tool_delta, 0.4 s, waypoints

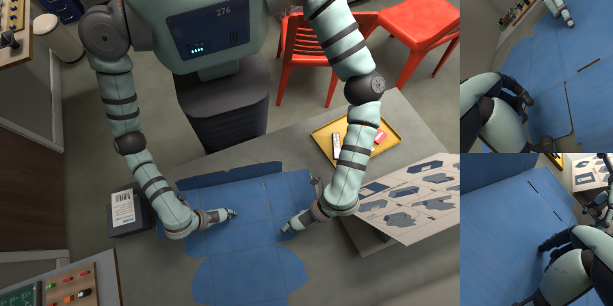R -115 792 77, 1 100 -1, 98 -1 18, 61, tips 13 -11 103, 13 88 104, 5 37 63. L 120 780 51, -10 99 -7, 83 12 54, 28, tips 13 -12 90, 13 -68 91, 5 -37 62. Base. Camera 803, -10 93 37, 99 11 0

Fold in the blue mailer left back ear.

R501498515501500500485t499509502i500486503m500500500 L499500510500500500501t500500500i500501500m500500500 B500500500
